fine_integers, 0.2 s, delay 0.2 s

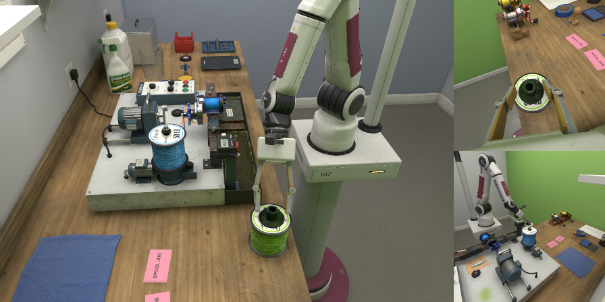R 363 -272 133, 67 -11 -73, -17 -99 0, 66. Camera 995 -439 806, -79 6 -61, 7 100 0
36310,-27209,13277,28585,-2395,11252,6607

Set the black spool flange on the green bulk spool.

32638,-26667,19667,28589,-2399,11242,6603
